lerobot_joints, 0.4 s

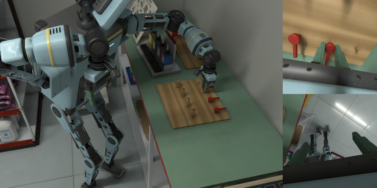R joints 1 137 46 113 -42 88 -131, 357 -244 429, 0 0 -100, 0 -100 0, 110. L joints 99 59 -98 82 89 -74 -110, 510 424 48, -3 -3 -100, -73 68 0, 24. Torso joints 466. Base. Camera 888 -787 1091, -42 62 -67, 83 56 0
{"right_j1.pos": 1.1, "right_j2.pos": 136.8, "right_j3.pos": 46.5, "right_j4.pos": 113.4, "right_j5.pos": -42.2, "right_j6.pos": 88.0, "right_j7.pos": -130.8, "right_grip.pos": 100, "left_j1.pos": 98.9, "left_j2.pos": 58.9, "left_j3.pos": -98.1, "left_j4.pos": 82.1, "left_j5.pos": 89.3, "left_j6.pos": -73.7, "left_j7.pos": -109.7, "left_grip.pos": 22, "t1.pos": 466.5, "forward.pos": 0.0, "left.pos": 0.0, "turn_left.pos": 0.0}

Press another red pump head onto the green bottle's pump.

{"right_j1.pos": 1.1, "right_j2.pos": 136.8, "right_j3.pos": 46.5, "right_j4.pos": 113.4, "right_j5.pos": -42.2, "right_j6.pos": 88.0, "right_j7.pos": -130.8, "right_grip.pos": 100, "left_j1.pos": 104.6, "left_j2.pos": 72.8, "left_j3.pos": -94.4, "left_j4.pos": 98.4, "left_j5.pos": 89.3, "left_j6.pos": -82.3, "left_j7.pos": -82.5, "left_grip.pos": 1, "t1.pos": 466.5, "forward.pos": 0.0, "left.pos": 0.0, "turn_left.pos": 0.0}
